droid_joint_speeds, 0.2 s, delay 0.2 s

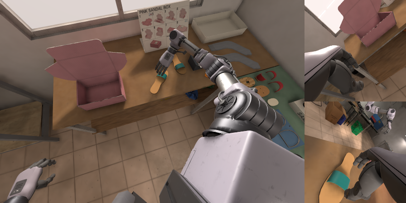R joints 11 56 75 98 -95 -110, 408 -522 911, 20 11 -97, -11 99 8, 69, tips 15 6 124, 24 89 125, 5 90 125, -15 90 122, -36 85 110. L joints 12 29 120 50 -84 -20, 509 296 1015, 14 -4 -99, -75 65 -14, 36, tips 15 -21 124, 23 -73 125, 5 -73 125, -13 -73 122, -34 -73 110. Torso joints 503. Base. Camera 191 -47 1590, 20 -30 -93, -83 -56 0

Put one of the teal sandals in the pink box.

[0.18, -0.28, -0.45, -0.35, -0.02, -0.33, 0.45, 0.000, 0.014, 0.000, -0.002, -0.014, 0.000, 0.000, -0.014, 0.000, 0.001, -0.014, 0.000, 0.005, -0.015, -0.001, 0.00, 0.01, 0.00, 0.01, 0.00, 0.00, 0.62, 0.000, 0.000, 0.000, 0.000, 0.000, 0.000, 0.000, 0.000, 0.000, 0.000, 0.000, 0.000, 0.000, 0.000, 0.000, 0.000, 0.000, 0.000, 0.00]
